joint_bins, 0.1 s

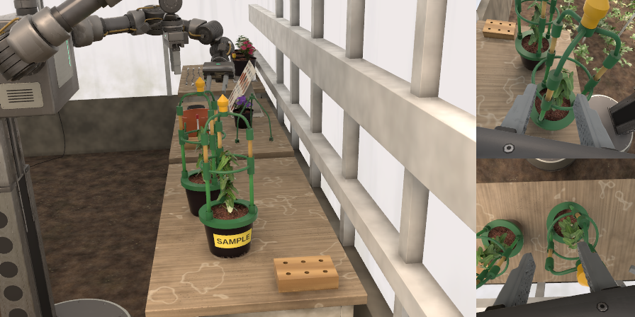R joints 123 -1 -101 91 -77 32 173, 476 8 525, 0 0 -100, -18 98 0, 52. L joints 95 35 -108 70 -42 57 44, 606 170 416, -19 -80 -58, -97 23 0, 45. Torso joints 840. Base. Camera 525 -1654 805, 8 94 -34, 99 -10 -4

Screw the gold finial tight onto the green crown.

128 128 128 129 128 128 128 120 129 128 127 127 128 129 128 105 128 128 128 128
